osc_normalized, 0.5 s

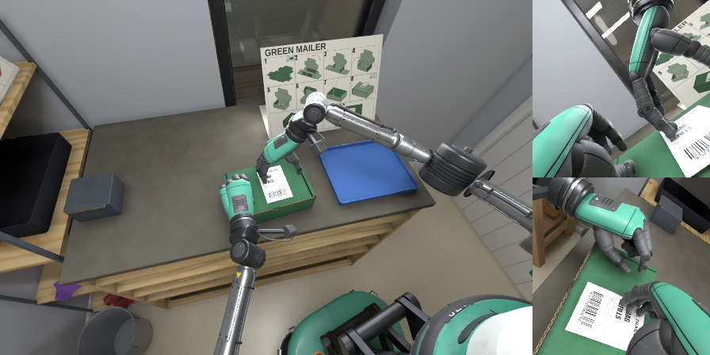R 577 92 99, -15 -12 -98, 32 93 -17, 85, tips 15 -4 125, 21 98 125, 6 93 126, -12 98 122, -27 96 107. L 596 209 96, 68 -18 -71, -69 17 -70, 4, tips 16 -34 124, 15 -62 126, 6 -44 74, -10 -40 66, -21 -39 60. Base. Camera 250 312 679, 49 -25 -84, -45 -89 1

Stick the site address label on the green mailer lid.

[-0.058, -0.262, -0.001, -0.006, -0.003, 0.000, -0.83, 0.000, 0.000, 0.000, 0.000, 0.000, 0.000, -0.011, 0.019, -0.003, 0.000, 0.000, 0.000, 0.000, 0.000, 0.000, 0.000, 0.000, 0.000, 0.000, 0.000, 0.000, 0.70, -0.005, 0.013, 0.003, 0.000, 0.000, 0.000, 0.000, 0.000, 0.000, 0.000, 0.000, 0.000, 0.000, 0.000, 0.000, 0.000, 0.000, 0.000]
